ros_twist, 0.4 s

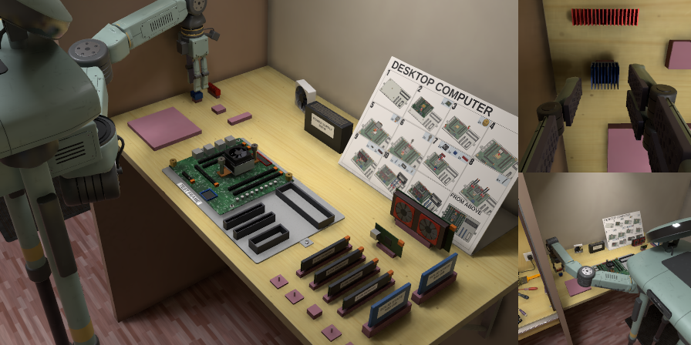R 724 417 918, 0 -1 -100, 0 -100 1, 43. Base. Camera -71 -976 1761, 48 65 -60, 80 -59 0

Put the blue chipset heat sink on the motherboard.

twist: {linear: {x: -0.004, y: 0.000, z: -0.040}, angular: {x: 0.00, y: 0.00, z: 0.00}}
gripper: {position: 0.043}
cmd_vel: {linear: {x: 0.000, y: 0.000}, angular: {z: 0.000}}
